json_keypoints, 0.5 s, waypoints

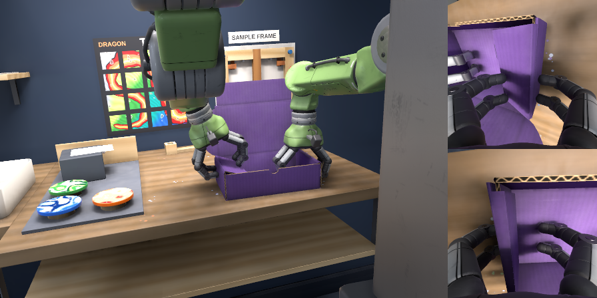R 564 -104 0, 1 3 -100, 0 100 3, 45, tips 18 -30 130, 18 31 130, -18 31 131, -18 -30 131. L 580 88 46, 13 -37 -92, 5 93 -37, 47, tips 18 31 131, 18 -32 131, -18 -31 131, -18 31 131. Base. Camera -223 229 320, 95 -16 -26, -18 -98 -6
{"right": {"points": [562.9, -107.6, 120.0, 563.9, -136.8, -0.9, 563.8, -71.6, 0.9], "thumb": [18.5, -30.2, 130.2], "index": [18.4, 31.0, 130.4], "middle": [-18.4, 31.2, 130.6], "ring": [-18.4, -30.4, 130.9]}, "left": {"points": [565.3, 132.4, 156.6, 582.1, 118.4, 34.0, 578.6, 56.7, 58.7], "thumb": [18.4, 30.6, 130.5], "index": [18.4, -31.9, 131.2], "middle": [-18.4, -30.5, 130.7], "ring": [-18.4, 30.9, 131.1]}, "base": [0.0, 0.0, 0.000]}

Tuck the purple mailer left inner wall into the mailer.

{"right": {"points": [560.1, -105.8, 110.4, 560.3, -140.8, -10.1, 560.3, -67.6, -9.1], "thumb": [18.5, -30.1, 130.2], "index": [18.4, 39.2, 135.4], "middle": [-18.4, 36.2, 133.6], "ring": [-18.4, -30.1, 130.8]}, "left": {"points": [557.2, 126.9, 150.2, 583.2, 119.9, 29.3, 579.5, 61.2, 47.6], "thumb": [18.4, 24.6, 130.5], "index": [18.4, -32.8, 131.1], "middle": [-18.4, -25.5, 130.7], "ring": [-18.4, 25.9, 130.1]}}
